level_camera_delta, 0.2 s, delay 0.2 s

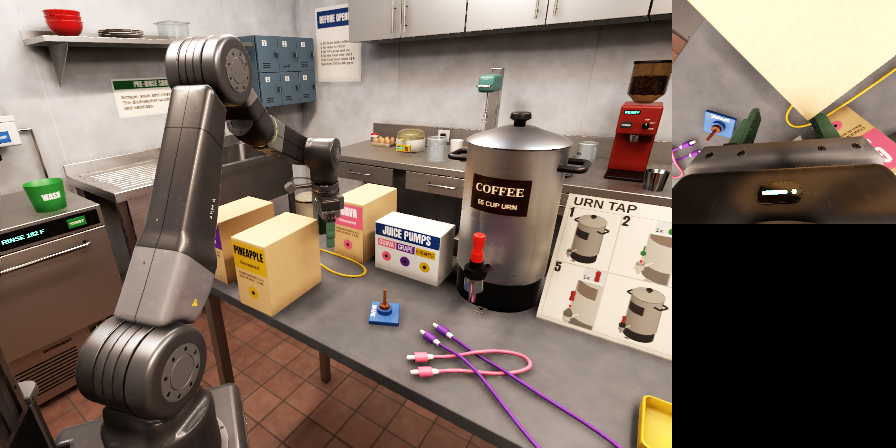R -40 408 912, -2 100 4, -29 -4 96, 69. Camera 1396, -1 38 93, 100 4 0

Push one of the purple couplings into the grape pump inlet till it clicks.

R565484451516454488488
